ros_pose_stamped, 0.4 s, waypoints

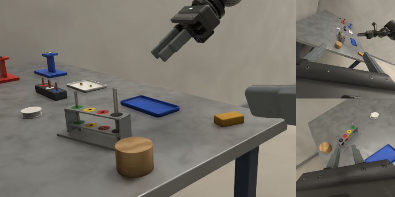R 627 -128 170, 75 22 -62, 27 -96 -2, 36. L 543 301 222, 48 -86 -20, -81 -52 27, 110. Camera 674 528 271, -2 -96 -29, -100 4 -4
right_pose: {position: {x: 0.6270, y: -0.1277, z: 0.1699}, orientation: {x: -0.893, y: -0.117, z: -0.428, w: 0.069}}
right_gripper: {position: 0.0358}
left_pose: {position: {x: 0.5430, y: 0.3008, z: 0.2219}, orientation: {x: 0.716, y: -0.293, z: 0.496, w: 0.395}}
left_gripper: {position: 0.1100}

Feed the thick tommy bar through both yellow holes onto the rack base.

right_pose: {position: {x: 0.6846, y: -0.0747, z: 0.1418}, orientation: {x: -0.931, y: -0.116, z: -0.344, w: 0.042}}
left_pose: {position: {x: 0.5433, y: 0.3012, z: 0.2216}, orientation: {x: 0.716, y: -0.293, z: 0.496, w: 0.395}}
